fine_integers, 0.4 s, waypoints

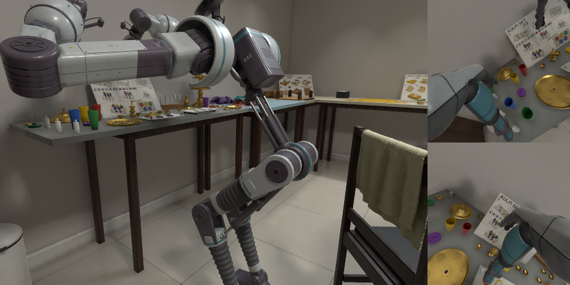R 688 84 1090, 0 0 -100, 100 0 0, 119, tips 21 -14 152, 30 130 154, 6 130 155. L 593 386 1062, -1 -4 -100, -99 11 0, 119, tips 21 14 152, 30 -130 154, 6 -130 154. Base. Camera -550 932 1047, 60 -77 -24, -79 -61 0
68838,8440,108952,22211,22211,-7,11900,2128,-1354,15192,2995,12955,15362,573,13023,15453,59285,38594,106160,20801,-23128,375,11900,2136,1358,15192,2992,-12964,15358,576,-13016,15447,0,0,0

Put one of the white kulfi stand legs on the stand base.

68846,8439,108988,22208,22220,7,11900,2124,-1353,15192,2996,12954,15362,572,13022,15453,61128,40148,105324,22078,-22239,-50,11900,2136,1358,15192,2992,-12965,15358,576,-13016,15447,12,-24,-2
